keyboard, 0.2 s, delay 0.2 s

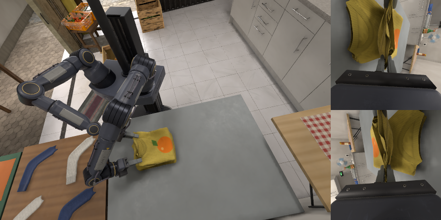R -280 804 326, 84 55 -4, -55 83 -11, 6. L -250 802 190, 75 55 37, 55 -83 12, 7. Base. Camera 911, -12 85 52, 99 14 0

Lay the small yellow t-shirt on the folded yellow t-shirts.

R> a2 f9 l1 x1 L> a3 f8 s1 x2
